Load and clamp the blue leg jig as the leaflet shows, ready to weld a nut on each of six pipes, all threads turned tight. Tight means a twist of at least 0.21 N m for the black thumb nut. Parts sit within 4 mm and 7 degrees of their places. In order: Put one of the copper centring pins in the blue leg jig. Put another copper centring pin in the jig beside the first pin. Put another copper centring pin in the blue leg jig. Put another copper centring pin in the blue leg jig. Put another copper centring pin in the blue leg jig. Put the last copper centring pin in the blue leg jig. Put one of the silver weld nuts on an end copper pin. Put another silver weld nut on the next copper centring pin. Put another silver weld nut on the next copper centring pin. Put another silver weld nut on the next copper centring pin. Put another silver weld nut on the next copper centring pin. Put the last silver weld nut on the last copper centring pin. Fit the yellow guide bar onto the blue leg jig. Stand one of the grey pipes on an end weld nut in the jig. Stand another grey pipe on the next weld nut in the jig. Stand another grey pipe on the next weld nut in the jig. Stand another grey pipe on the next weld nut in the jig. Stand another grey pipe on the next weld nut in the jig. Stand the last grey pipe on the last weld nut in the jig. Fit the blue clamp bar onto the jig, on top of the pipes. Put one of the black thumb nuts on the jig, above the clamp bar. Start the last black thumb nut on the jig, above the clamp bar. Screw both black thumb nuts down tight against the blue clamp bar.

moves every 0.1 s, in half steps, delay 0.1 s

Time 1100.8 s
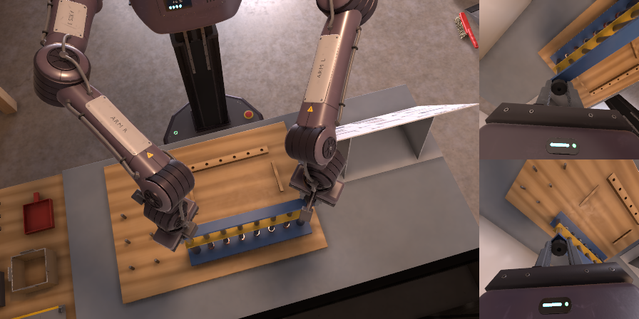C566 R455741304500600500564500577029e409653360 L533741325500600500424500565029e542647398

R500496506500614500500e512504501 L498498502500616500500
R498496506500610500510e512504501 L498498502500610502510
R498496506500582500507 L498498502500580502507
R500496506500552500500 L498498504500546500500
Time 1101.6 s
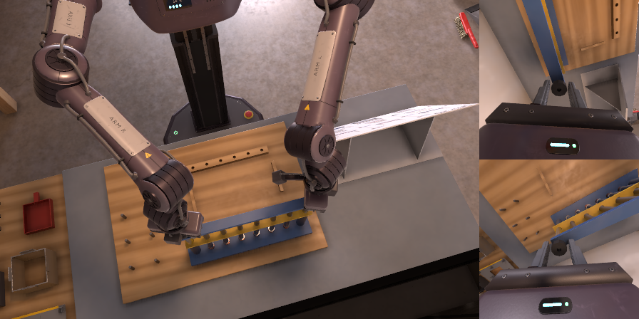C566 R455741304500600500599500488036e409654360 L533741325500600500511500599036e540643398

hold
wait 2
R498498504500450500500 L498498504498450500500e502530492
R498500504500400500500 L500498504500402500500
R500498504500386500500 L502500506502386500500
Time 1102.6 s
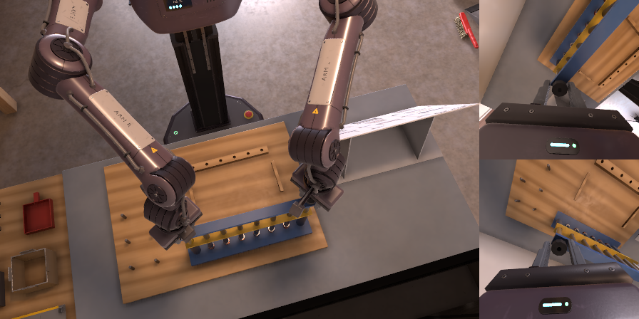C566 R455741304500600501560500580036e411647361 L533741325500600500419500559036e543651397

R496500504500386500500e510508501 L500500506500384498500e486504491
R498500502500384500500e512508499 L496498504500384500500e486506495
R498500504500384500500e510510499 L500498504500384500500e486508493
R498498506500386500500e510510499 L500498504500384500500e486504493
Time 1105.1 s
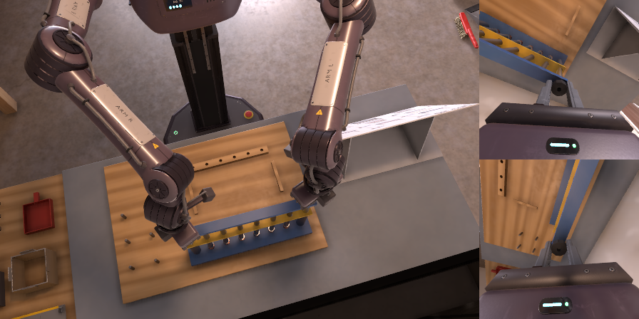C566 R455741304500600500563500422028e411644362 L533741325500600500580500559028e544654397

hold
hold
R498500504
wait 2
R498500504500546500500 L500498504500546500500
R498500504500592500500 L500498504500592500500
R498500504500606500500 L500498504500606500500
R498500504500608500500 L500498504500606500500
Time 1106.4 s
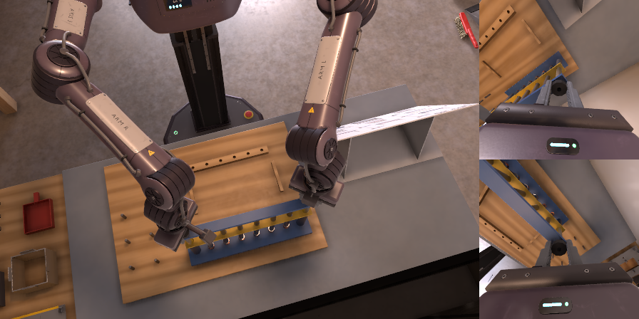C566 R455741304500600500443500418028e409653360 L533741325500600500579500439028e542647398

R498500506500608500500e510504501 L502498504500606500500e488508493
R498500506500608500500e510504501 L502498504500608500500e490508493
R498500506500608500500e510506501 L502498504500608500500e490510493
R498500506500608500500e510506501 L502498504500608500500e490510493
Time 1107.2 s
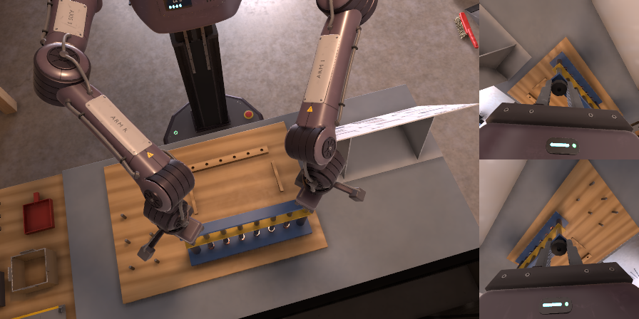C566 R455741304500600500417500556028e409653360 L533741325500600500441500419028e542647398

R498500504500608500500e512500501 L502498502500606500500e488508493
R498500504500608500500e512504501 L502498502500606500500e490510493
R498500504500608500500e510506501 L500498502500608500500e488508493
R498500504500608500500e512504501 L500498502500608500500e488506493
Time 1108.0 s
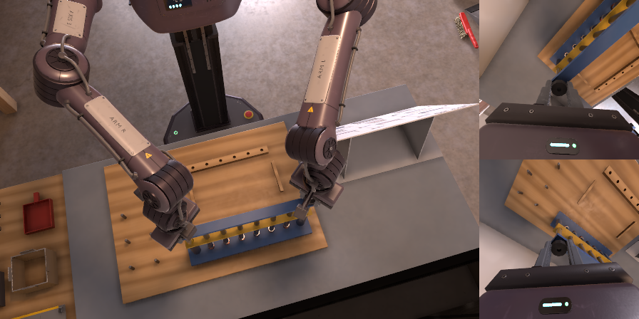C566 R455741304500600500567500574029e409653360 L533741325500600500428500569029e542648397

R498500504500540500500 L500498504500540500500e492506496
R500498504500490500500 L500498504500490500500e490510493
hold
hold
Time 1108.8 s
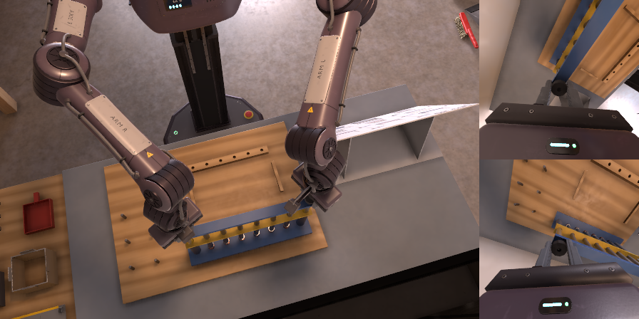C566 R455741304500600500574500568028e409652360 L533741325501600500445500583029e542648397

L500498504500596500500e490502495
L502498504500592500500
L500498504500480500500e488506493
hold
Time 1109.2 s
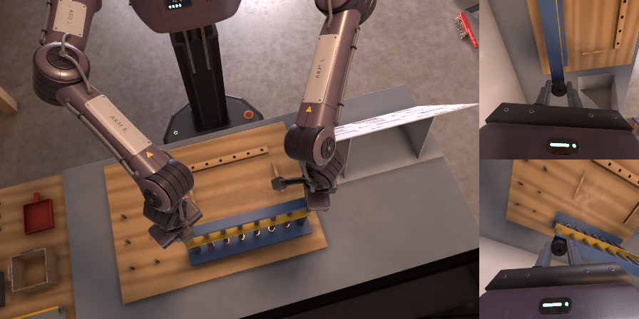C566 R455741304500600500573500568028e409652360 L532741325500600501492499600030e541646397

L500498504500478500500
L500498504
hold
R500498504500512500500 L500498504500506500500
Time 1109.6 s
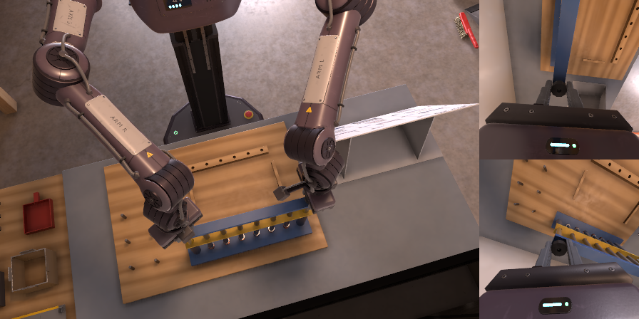C566 R455741304500600500573500568028e409652360 L532741325500600500470500595029e541647397

R500498504500554500500e512508501 L500498504500534500500e490510493
R500498504500598500500e510506501 L500498504500562500500
R500498506500616500500e512512499 L502498504500574500500
R500498506500612500507 L500498504500572500510
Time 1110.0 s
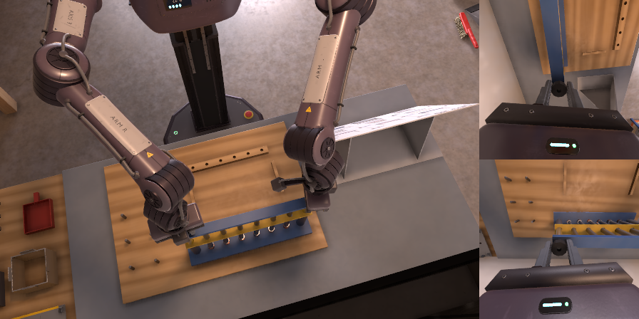C566 R455741304500600500599500514029e409653360 L532741325500600501508499600029e541645397

R500498506500588500500 L500500502500552500507
R500498506500558500500 L500500502500530500500
R500498504500528500500 L502498502498514500500
L500500504
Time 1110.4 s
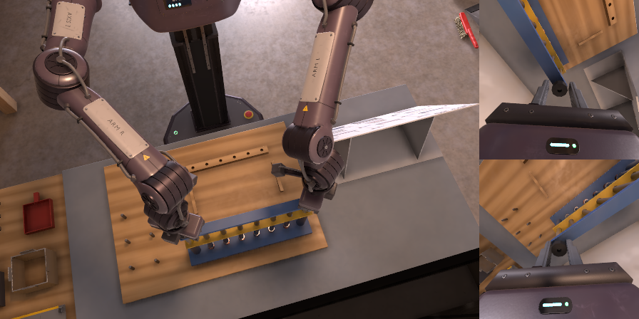C566 R455741304500600500595500468036e409656360 L532741325501600500533500594040e540643397

R500500504500502500500
hold
hold
hold
R498498504
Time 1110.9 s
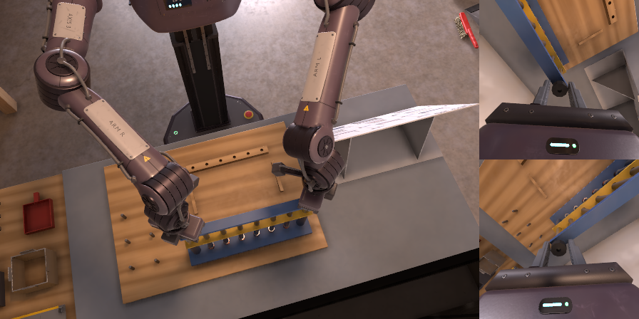C566 R455741304500600500594500467036e409656360 L532741325501600500534500594036e540643398

R498498504
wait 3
R500498506
hold
hold
L500498504500492500500
L500498504500452500500
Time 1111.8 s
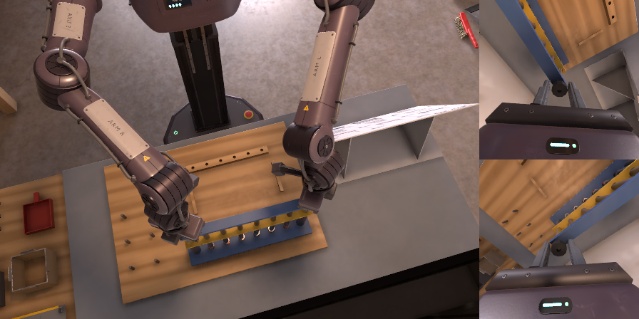C566 R456741304500600500594500467036e409656360 L532741325501600500531500595036e540643398

L500498504500408500500
L500500504500390500500
L500500504500386500500
L500498506498386500500
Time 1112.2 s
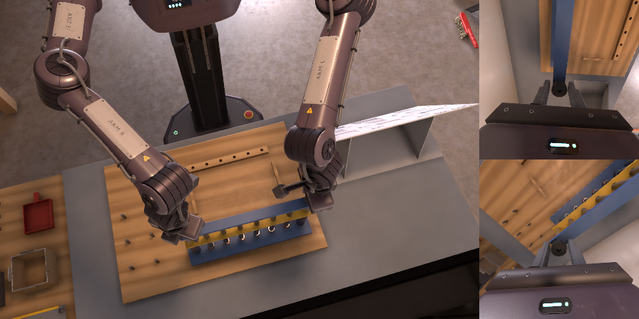C566 R456741304500600500594500467036e409656360 L532741325500600500455500589036e542649397

L500498506498386500500
L500500506500386500500
L500500504500392500464e484514491
Re516496503 L500498504500426500500
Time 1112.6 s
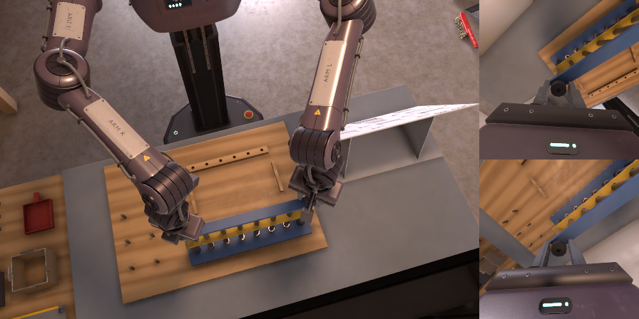C566 R456741304500600500594500467036e409656360 L532741325500600500403500523036e543653397

L498496504500462498500
L500498506500484500500
hold
L498498506500500500500
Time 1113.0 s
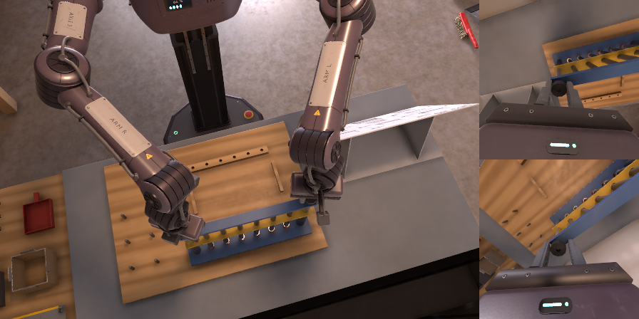C566 R456741304500600500594500467036e409655360 L533741325500600500400500506028e543653397

hold
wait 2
L498498506500540500500
L498498504500582500500
L496498502500598500500
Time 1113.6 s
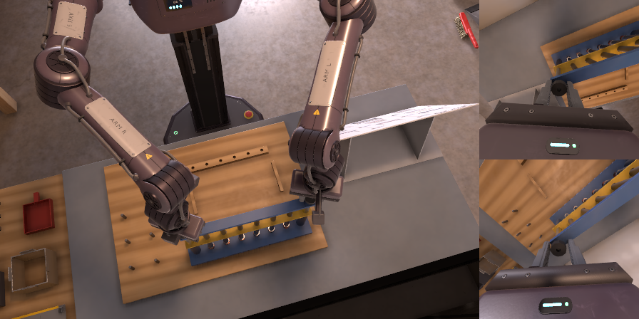C566 R456741304500600500594500467036e409655360 L533741325500600500406500535030e543652397

L498498506500462500500
L500498506
hold
hold
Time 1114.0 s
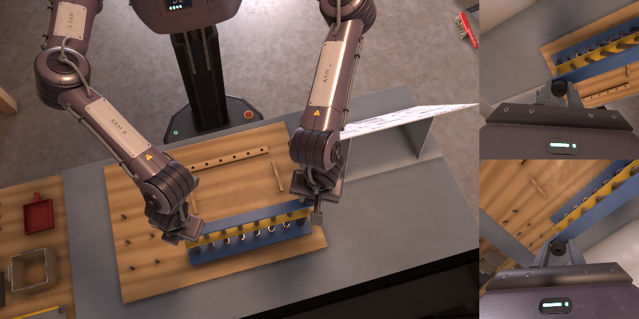C566 R456741304500600500594500467036e409655360 L533741325500600500402500520029e544653397

hold
L498498508500548500500
L498498508500596500500
L498498506500614500500
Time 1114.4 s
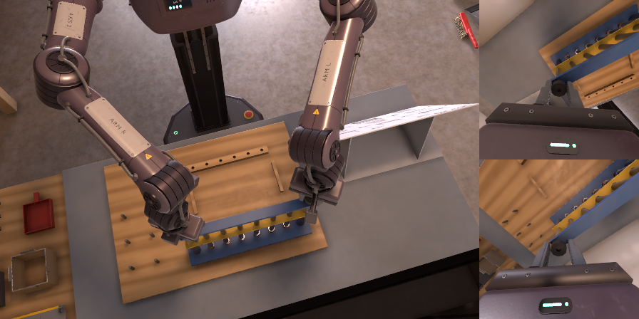C566 R456741304500600500594500467036e409655360 L533741325500600500415500553029e543651398

L498498504500612500510
L498498504500590500506
L496498504500560500500e488504493
L498498504500530500500
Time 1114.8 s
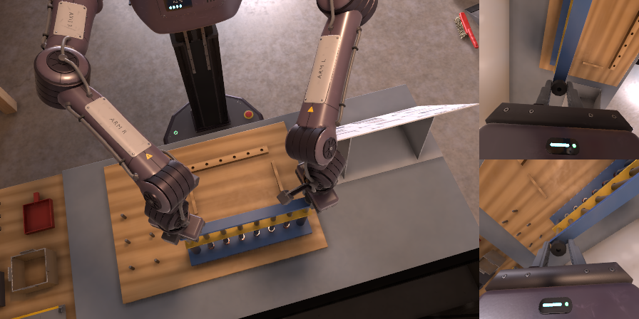C566 R456741304500600500594500467036e409655360 L533741325500600500463500593031e542647398

L502498506500510500500
hold
hold
hold
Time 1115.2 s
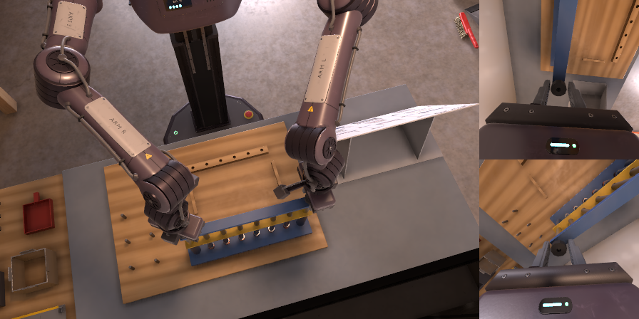C566 R456741304500600500594500467036e409655360 L533741325500600500471500596036e542647398

hold
R498484504 L498486504
R498466506500500500524 L500466506500500500524
R491442518e496464506 L501442518
R480426533e473442510 L502428538
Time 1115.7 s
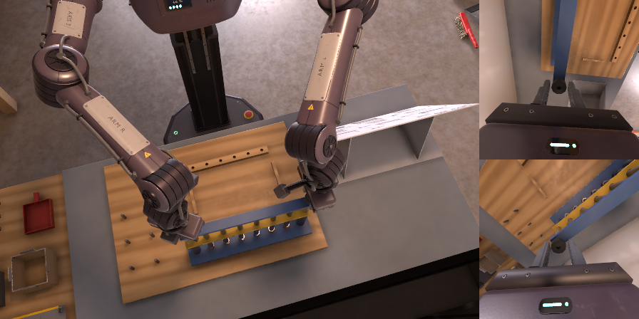C566 R455736304500600500595500467036e407650361 L533736326500600500471500596036e543643400

R461436558e435444514 L504438570
R445460581e407470515 L506458597
R443474577e411506511 L508472603
R465486542e454518503 L507478591
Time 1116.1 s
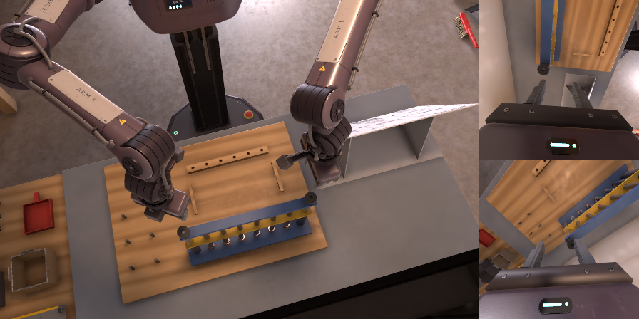C566 R446724318500600500595500467060e387642364 L534724342501600499471501596060e558635414

R487498511 L505488552
R500502500
hold
hold
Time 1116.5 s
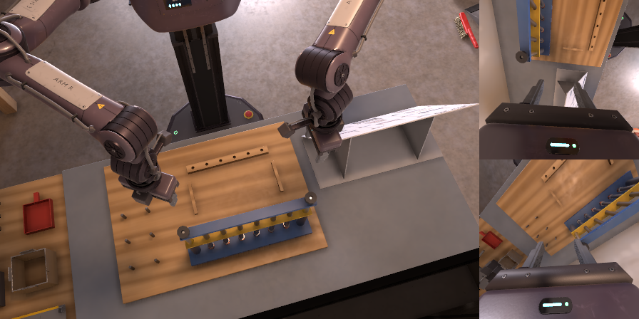C566 R444723321500600500594500467060e385643364 L535722351500600500471500596060e562634418

hold
hold
hold
hold
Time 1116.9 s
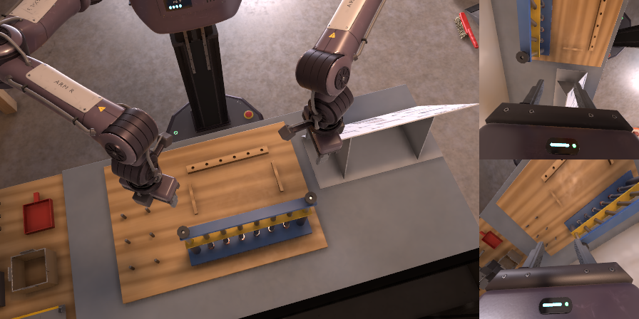C566 R443723321500600500594500467060e385643364 L535722351501600500471500596060e562633418

hold
hold
hold
hold
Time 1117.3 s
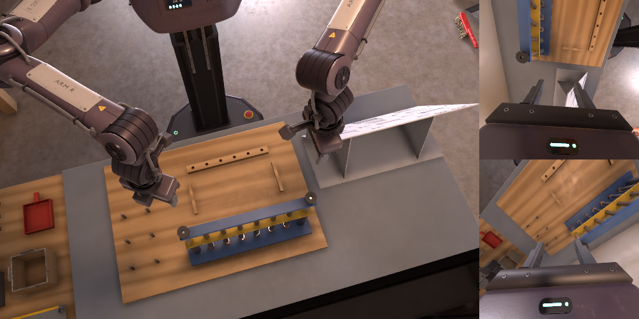C566 R444723320500600500594500467060e385643364 L535722351500600500471500596060e562634418

hold
hold
hold
hold
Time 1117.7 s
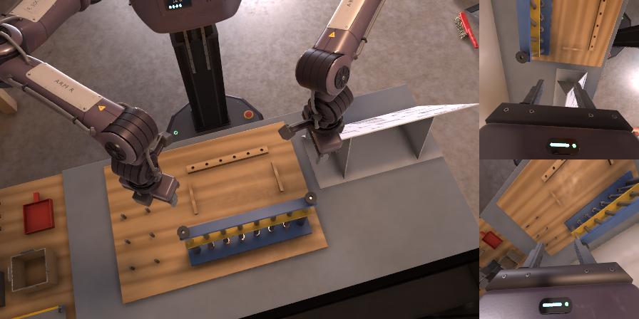C566 R443723321500600500594500467060e385643364 L535722351500600500471500596060e562634418

hold
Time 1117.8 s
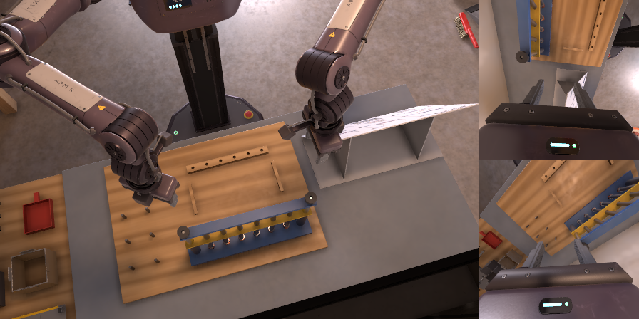C566 R443723321500600500594500467060e385643364 L535722351500600500471500596060e562634418

hold
L498498504
done
